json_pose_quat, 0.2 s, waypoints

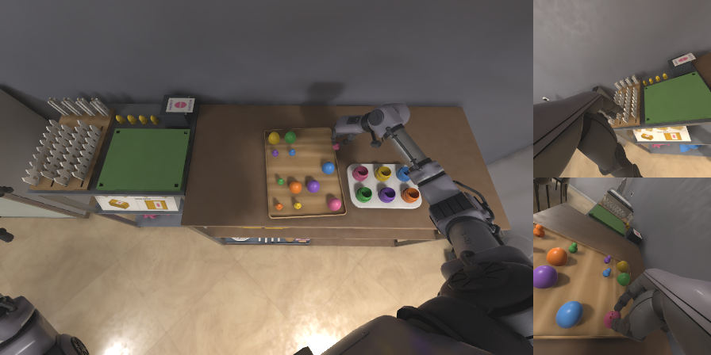R 471 -492 111, 1 -1 -100, 79 61 0, 3, tips 15 33 125, 21 58 126, 5 44 68, -11 41 61, -27 38 56. L 594 426 366, 0 0 -100, -100 0 0, 96, tips 15 12 123, 26 -105 124, 5 -106 125, -16 -106 122, -40 -102 103. Camera 210 -28 850, 33 -19 -92, -49 -87 0
{"right": {"position": [0.471, -0.492, 0.111], "rotation": [0.005, 0.441, 0.898, -0.002], "gripper": 0.003, "thumb": [0.015, 0.033, 0.125], "index": [0.021, 0.058, 0.126], "middle": [0.005, 0.044, 0.068], "ring": [-0.011, 0.041, 0.061], "little": [-0.027, 0.038, 0.056]}, "left": {"position": [0.594, 0.426, 0.366], "rotation": [0.001, 0.707, -0.707, 0.000], "gripper": 0.096, "thumb": [0.015, 0.012, 0.123], "index": [0.026, -0.105, 0.124], "middle": [0.005, -0.106, 0.125], "ring": [-0.016, -0.106, 0.122], "little": [-0.040, -0.102, 0.103]}}

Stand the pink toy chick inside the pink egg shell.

{"right": {"position": [0.417, -0.511, 0.111], "rotation": [0.001, 0.417, 0.909, -0.002], "gripper": 0.000, "thumb": [0.016, 0.039, 0.123], "index": [0.021, 0.053, 0.125], "ring": [-0.011, 0.041, 0.060], "little": [-0.027, 0.039, 0.056]}, "left": {"rotation": [0.000, 0.707, -0.707, 0.000]}}
